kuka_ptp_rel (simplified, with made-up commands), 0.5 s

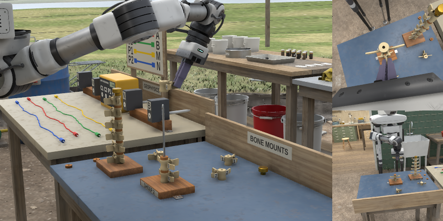R joints 52 111 -94 83 131 -109 48, 703 -62 301, -45 11 -89, 24 97 0, 3. Torso joints 665. Base. Camera -126 -1349 546, 51 83 -21, 85 -53 -3

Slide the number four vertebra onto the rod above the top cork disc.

PTP_REL {A1 3.22, A2 -1.41, A3 -0.17, A4 5.15, A5 -3.59, A6 0.73, A7 -5.26}
GRIP(0.4)
